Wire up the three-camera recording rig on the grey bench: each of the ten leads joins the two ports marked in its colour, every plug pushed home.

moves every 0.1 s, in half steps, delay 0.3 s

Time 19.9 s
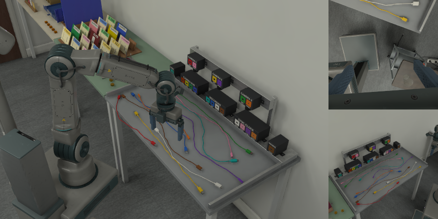C538 R493730511501600501584500446110e408648507

hold
B500500506
B500500520
B500500539
R500500502 B500500556
B500500564
R498500502 B500500564
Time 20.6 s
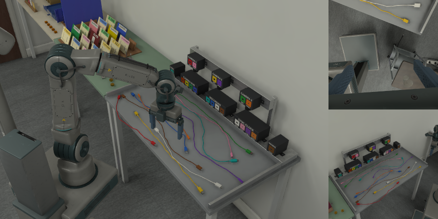C538 R493730514501600501586500448110e408648507

B500500556
B500500542
R502500500 B500500522
R502500498 B504500506
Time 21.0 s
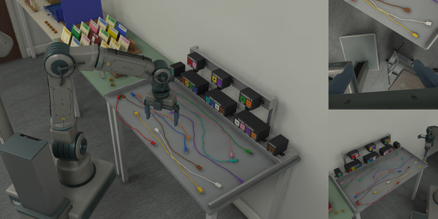C538 R488730532500600501593500464110e406648510

B513500498
B527500497
B540500498
B551500499
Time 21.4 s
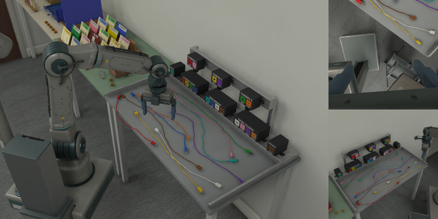C538 R485730538500600501595500470110e405648512

B559500500
B564500501
B566500501
B565500501
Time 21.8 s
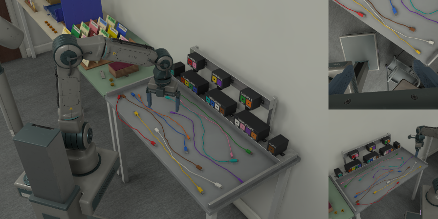C538 R491730554500600501595500469110e409648525

B561500500
B554500500
B545500500
B533500500
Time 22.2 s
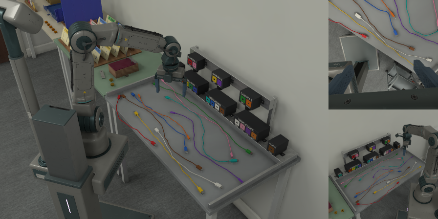C538 R499730580500600501595500470110e417648551

B519500500
B506500498
B500500491
B499500479
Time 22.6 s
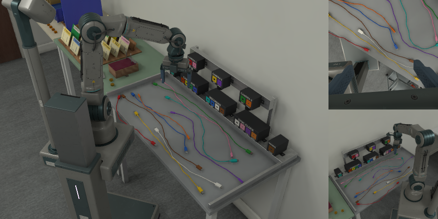C538 R505731597500600501595500470110e423648570

R502500500 B500500464
B500500452
B500500442
R500500498 B500500434
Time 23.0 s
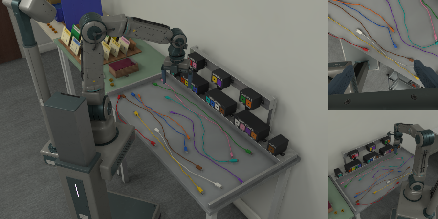C538 R506730594500600501594500466110e424648571

B500500427
B500500421
B500500419
B500500418
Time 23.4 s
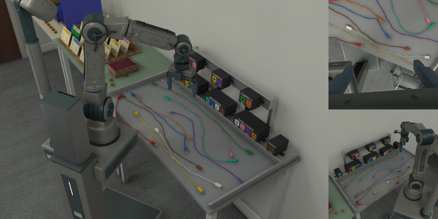C538 R511730577501600501587500451110e427648569

B500500421
B500500424
B500500431
B500500439
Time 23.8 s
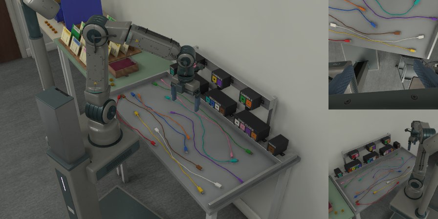C538 R514730553501600501573500432110e429648565

B500500449
B500500461
B500500473
B500500487
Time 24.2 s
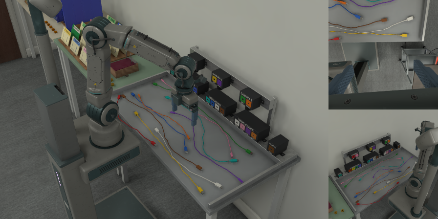C538 R511730533501600501559500419110e431648561

R500500502
hold
hold
hold
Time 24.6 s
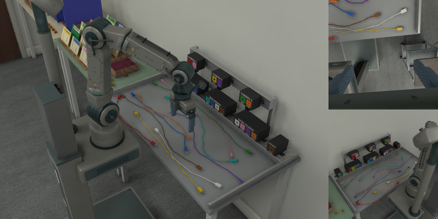C538 R510730526501600501553500415110e431648559

hold
R500502500
R500510500e500512500
R500522500e500524500
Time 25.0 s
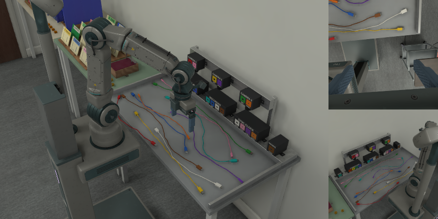C538 R510730526501600501553500415110e431648559

R500534500e498536498
R500542500e500542500
R500552500e504546504
R500554498e507546505
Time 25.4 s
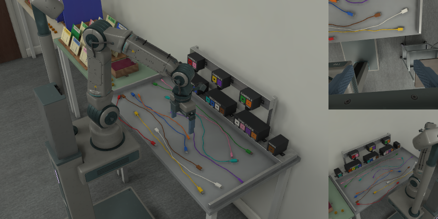C538 R510734527501600500554500416110e431650559

R500552500e504544504
R500546500e502542502
R500540500e500542500
R500540500e500542498
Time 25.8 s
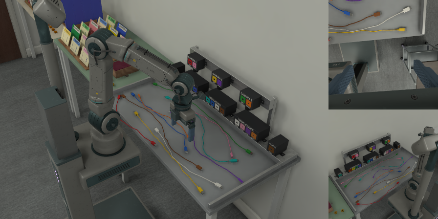C538 R510744526501600501554500416110e432659560

R500540500e498542498
R500542498e500542500
R500542500e500542500
R500542500e500542500
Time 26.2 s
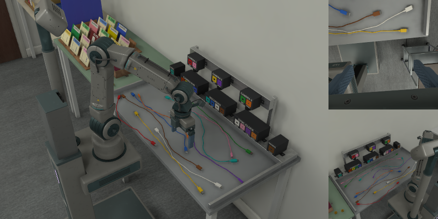C538 R510753526501600500554500416110e432668560

R500540502e498542498
R500540502e498542498
R500540500e498542500
R500542500e500542500
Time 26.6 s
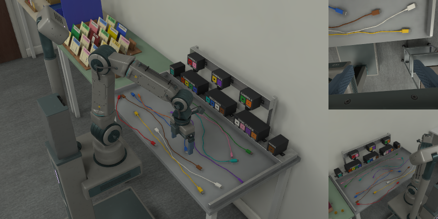C538 R510762526501600500553500415110e432677560

R500542500e500542500
R500542500e500542500
R500542500e500542500
R500540500e500542498
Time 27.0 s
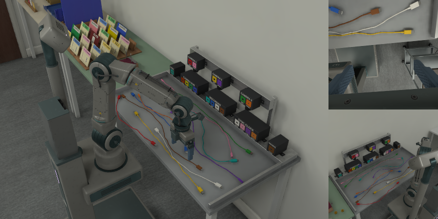C538 R510770526501600501554500416110e432685560

R500532500e495542494
R500520500e493534495
R500510500e496518496
hold
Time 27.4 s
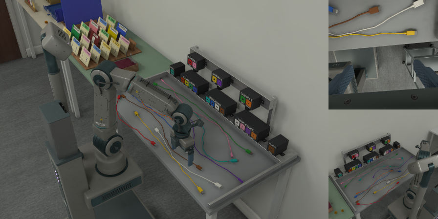C538 R510779527501600500553500415110e432694560

hold
R507496505500504500460
R515490513502508498460
R526486521502518496460
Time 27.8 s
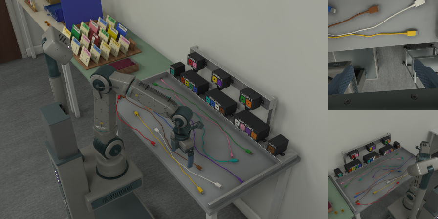C538 R510781526501600500553500415110e431699559

R533486527503526494460
R537490530503534492467
R539496530503536492500
R539500530501538492500
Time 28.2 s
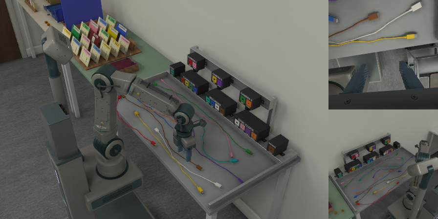C538 R513779529503600501545500411043e432699560

R539502530501538490500
R537502530501538490500
R537502530501538490500e515502525
R539504530501536490500e517504528
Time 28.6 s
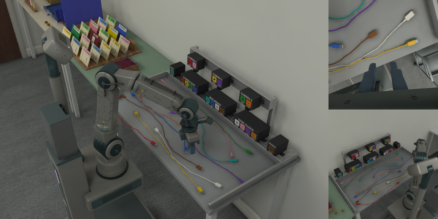C538 R521778536509600502521500402025e435699563

R539506530499536490500e517504528
R539506528499538490500
R539506530497538490500
R539506530497536490500
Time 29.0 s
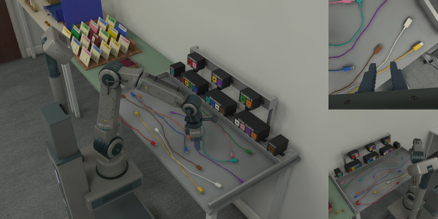C538 R529779542516599499494500400025e438699567

R539508528497536490500
R537510528497538490500
R537510530495538490500
R537510528495538492500
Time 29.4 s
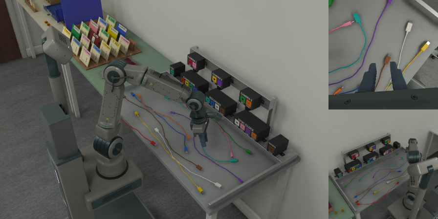C538 R537780549521597492468500405025e442701574

R539510528495536492500
R539512528495536492500
R539512528493536493500
R539514528493538493500
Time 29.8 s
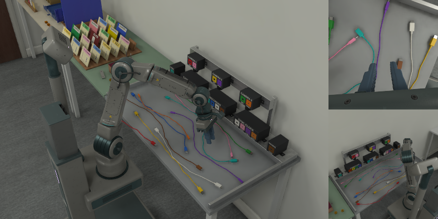C538 R545782555523596483443500418025e448704585

R537514526493538493500
R537516526491538493500
R537518526491536495500
R537520526491536495500
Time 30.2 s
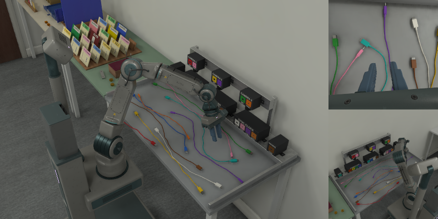C538 R553785561522594473423500436025e456711598

R537520524491538495500
R537522524492538497500
R536526522492536497500
R534530519492536497500e555572529
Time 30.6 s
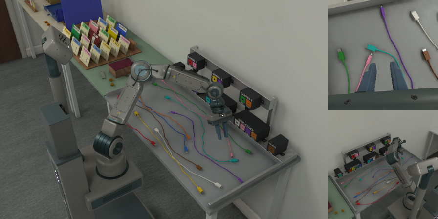C538 R561789566517591462409500459025e466722610

R532534517492536497500
R530542515494528499500
R525546508496520500500
R518542502496512500500
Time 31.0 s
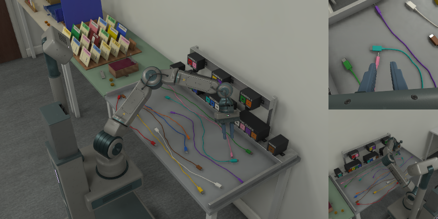C538 R568794571507588453401500485025e477737617

R512534499
R504520500
R500508498
R500502500
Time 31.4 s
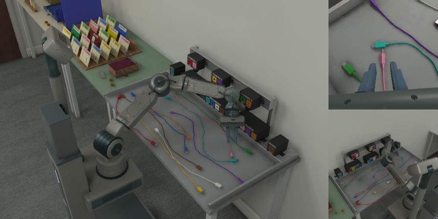C538 R572802572500587450400499498025e486748618

hold
R500500500
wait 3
R499506494500500500490
R499512488500502500500
R498516484500504500500
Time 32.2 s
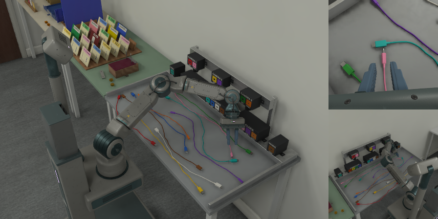C538 R573805572501587450400500498025e487749619

R500518480500506500500
R500520478
R498522480500504500500
R498522484
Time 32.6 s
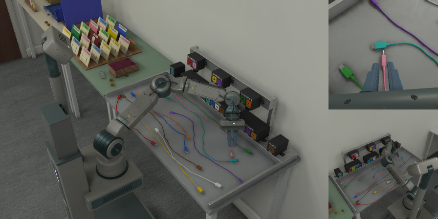C538 R573807571500587450400500499015e487750618

R499522488500502500500
R499524490
R499524494
R500520496
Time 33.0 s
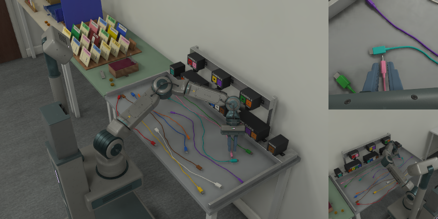C538 R573812566498587450400500503015e489752617

R502514498500500498503
R500508498
R500504498
R500500496
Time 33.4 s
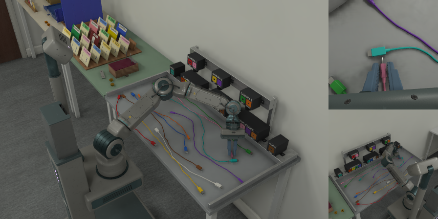C538 R573816565498587450400500503015e490753618

R499500492
R499500488
R500500480
R499500474
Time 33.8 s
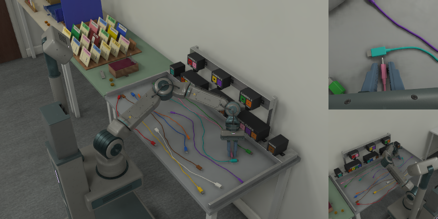C538 R573817564499587450400500503018e490754618

R499498468
R497494472
R500488478500502502500
R499482488
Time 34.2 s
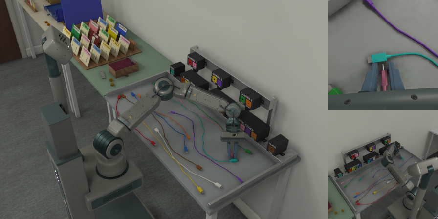C538 R573817561499587450400501503018e491753616

R500480498500500500507e498498500
R501482514
R503486526
R502486536
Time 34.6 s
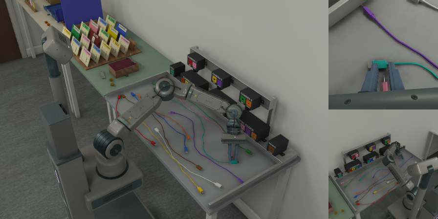C538 R572815556498587450400500504018e492751614

R500484540
R502482544
R502482544
R502484544
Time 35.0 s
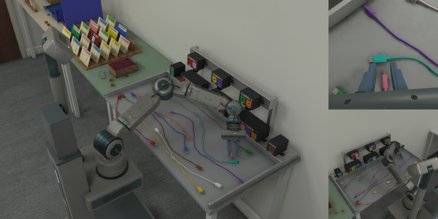C538 R572812560498587450400500503025e490751616

R502484540
R501490526
R499494512
hold
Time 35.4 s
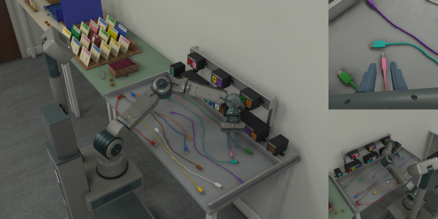C538 R573808570499587450400500503025e488751618

R500500500
hold
hold
R499504494500500500490
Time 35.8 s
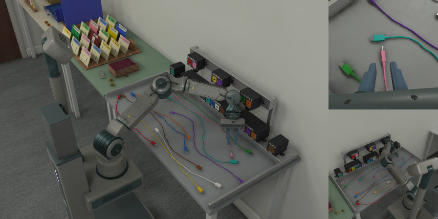C538 R573807573498587450400500503025e488751619

R499508490
R500512484
R500516482
R500516482
R498516484
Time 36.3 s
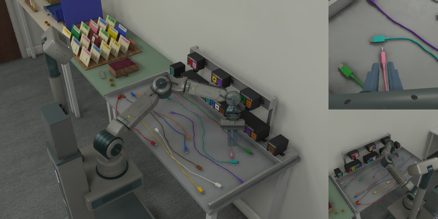C538 R573808572498587450400500503015e488751618

R499518486
R499522488
R499522492
R501522494
